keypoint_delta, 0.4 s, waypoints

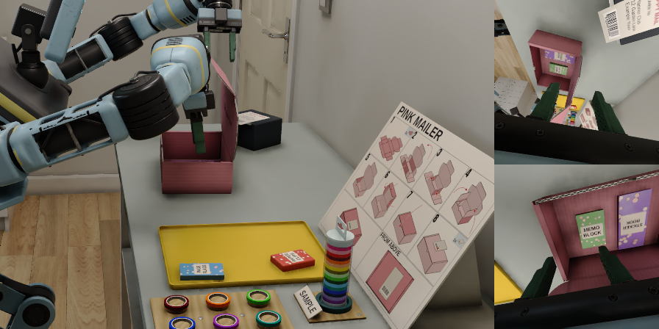R -84 492 1542, 15 99 0, -16 2 99, 66. L -51 347 1825, 7 84 -53, 99 1 15, 51. Base. Camera 599, 2 33 94, 100 -5 0

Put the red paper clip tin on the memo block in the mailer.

R518491336509501507487501502 L501501500 B500500500
